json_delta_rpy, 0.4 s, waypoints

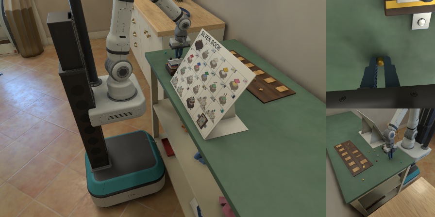R 429 123 867, 0 20 -98, -100 0 0, 11. Base. Camera -38 -1033 1506, 23 73 -64, 95 -31 -1

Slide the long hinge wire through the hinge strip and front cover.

{"arm": {"position": {"x": -0.8, "y": 0.4, "z": 1.1}, "rotation": {"roll": 0.0, "pitch": -0.1, "yaw": 0.0}, "grip": 0.23}}
